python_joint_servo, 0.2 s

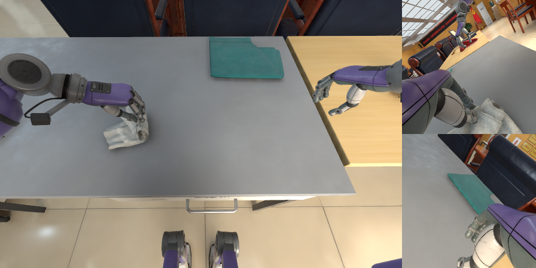R joints 17 111 -7 117 -86 23 -174, 468 -342 852, 0 -1 -100, 91 41 -1, 37, tips 15 21 124, 21 72 125, 4 73 125, -12 72 121. L joints 69 68 -46 111 112 -53 -57, 448 181 817, 6 -25 -97, -21 94 -25, 0, tips 16 -39 125, 21 -55 127, 3 -51 127, -12 -47 122. Torso joints 328. Base. Head 0 60. Camera 180 0 1191, 50 0 -87, 0 -100 0
right.servo_j([0.290, 1.943, -0.120, 2.049, -1.503, 0.402, -3.031])
right.gripper.move(0.037)
right.move_thumb(0.015, 0.021, 0.124)
right.move_index(0.021, 0.072, 0.125)
right.move_middle(0.004, 0.073, 0.125)
right.move_ring(-0.012, 0.072, 0.121)
left.servo_j([1.206, 1.190, -0.807, 1.930, 1.950, -0.932, -0.992])
left.gripper.move(0.000)
left.move_thumb(0.016, -0.039, 0.125)
left.move_index(0.021, -0.055, 0.127)
left.move_middle(0.003, -0.051, 0.127)
left.move_ring(-0.012, -0.047, 0.122)
torso.move(0.328)
base.move(0.000, 0.000, 0.000)
head.move(-0.001, 1.049)

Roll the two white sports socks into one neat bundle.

right.servo_j([0.289, 1.945, -0.120, 2.050, -1.505, 0.402, -3.028])
right.move_thumb(0.015, 0.020, 0.124)
right.move_index(0.021, 0.073, 0.125)
left.servo_j([1.055, 1.237, -0.720, 1.902, 2.168, -0.841, -1.210])
left.move_thumb(0.022, -0.086, 0.096)
left.move_index(0.018, -0.023, 0.110)
left.move_middle(0.006, -0.033, 0.117)
left.move_ring(-0.012, -0.048, 0.122)
head.move(-0.001, 1.047)
